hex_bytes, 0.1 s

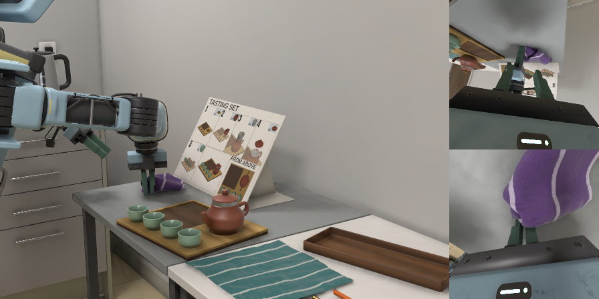R -226 566 1778, 2 100 0, 97 -2 24, 8. L -355 450 1792, 74 67 -3, 4 0 100, 42. Base. Camera 579, 0 24 97, 100 0 0

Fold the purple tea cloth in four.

80780880080F81B7FEF8E8008008008008008009EF800800800
